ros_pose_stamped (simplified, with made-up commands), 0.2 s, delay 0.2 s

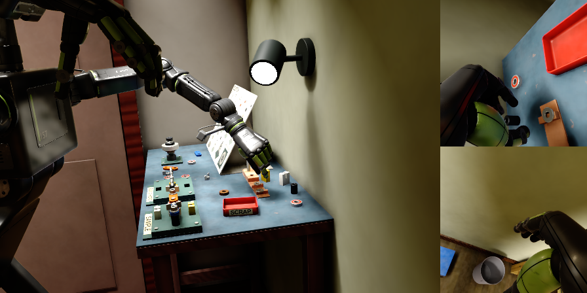R 442 -489 416, -1 0 -100, 100 0 -1, 96, tips 15 -12 123, 21 106 124, 4 106 125, -13 107 122, -28 104 102. L 636 148 73, 36 14 -92, -45 89 -4, 17, tips 15 -25 124, 15 -69 125, 7 -44 74, -10 -40 66, -21 -39 59. Base. Camera 613 -960 459, -8 96 -26, 99 6 -8
right_pose: {position: {x: 0.4422, y: -0.4885, z: 0.4157}, orientation: {x: -0.707, y: -0.707, z: 0.004, w: 0.004}}
right_gripper: {position: 0.0960}
right_thumb: {thumb_x: 0.0149, thumb_y: -0.0120, thumb_z: 0.1231}
right_index: {index_x: 0.0211, index_y: 0.1056, index_z: 0.1242}
right_middle: {middle_x: 0.0039, middle_y: 0.1063, middle_z: 0.1253}
right_ring: {ring_x: -0.0125, ring_y: 0.1067, ring_z: 0.1216}
right_little: {little_x: -0.0281, little_y: 0.1044, little_z: 0.1022}
left_pose: {position: {x: 0.6358, y: 0.1479, z: 0.0734}, orientation: {x: -0.232, y: 0.952, z: 0.026, w: 0.197}}
left_gripper: {position: 0.0170}
left_thumb: {thumb_x: 0.0154, thumb_y: -0.0246, thumb_z: 0.1241}
left_index: {index_x: 0.0152, index_y: -0.0694, index_z: 0.1255}
left_middle: {middle_x: 0.0067, middle_y: -0.0439, middle_z: 0.0742}
left_ring: {ring_x: -0.0100, ring_y: -0.0402, ring_z: 0.0660}
left_little: {little_x: -0.0212, little_y: -0.0392, little_z: 0.0592}
base: {forward: 0.0000, left: 0.0000, turn_left: 0.000}

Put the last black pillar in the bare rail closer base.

right_pose: {position: {x: 0.4420, y: -0.4882, z: 0.4164}, orientation: {x: -0.707, y: -0.707, z: 0.004, w: 0.004}}
left_pose: {position: {x: 0.7174, y: 0.1512, z: 0.0626}, orientation: {x: -0.168, y: 0.954, z: 0.041, w: 0.246}}
left_gripper: {position: 0.0173}
left_thumb: {thumb_x: 0.0155, thumb_y: -0.0244, thumb_z: 0.1242}
left_index: {index_x: 0.0155, index_y: -0.0694, index_z: 0.1255}
left_middle: {middle_x: 0.0066, middle_y: -0.0440, middle_z: 0.0744}
left_ring: {ring_x: -0.0101, ring_y: -0.0406, ring_z: 0.0656}
left_little: {little_x: -0.0217, little_y: -0.0391, little_z: 0.0592}
base: {forward: 0.0000, left: -0.0001, turn_left: 0.000}
